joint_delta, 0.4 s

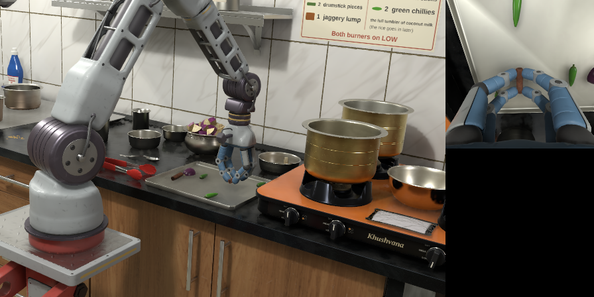R joints 17 25 114 0 40 -105, 774 -147 34, 0 0 -100, 4 100 0, 6, tips 18 -11 146, 18 11 146, -18 11 146, -18 -11 146. Torso joints 336. Camera -476 -845 509, 83 49 -27, 53 -85 6

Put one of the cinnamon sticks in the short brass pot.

R500475486500539500494t500507497i500489495m500488495r500511495
